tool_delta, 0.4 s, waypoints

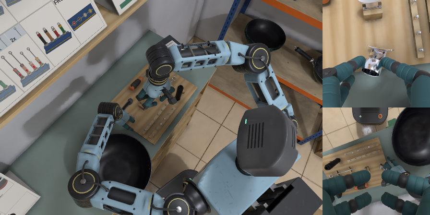R 41 719 404, 0 100 0, -80 0 -60, 13, tips 19 -15 109, 19 15 109, -19 15 109, -19 -15 109. L -82 1018 463, 23 93 28, 73 3 -68, 21, tips 19 14 127, 19 -24 131, -19 -45 135, -19 56 135. Base. Camera 1090, 8 88 46, 100 -9 0

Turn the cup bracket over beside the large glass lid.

R500500501500500500499t500500500i500500500m500500500r500500500 L483490481492464523485t500497498i500505499m500500500r500500500 B500501500
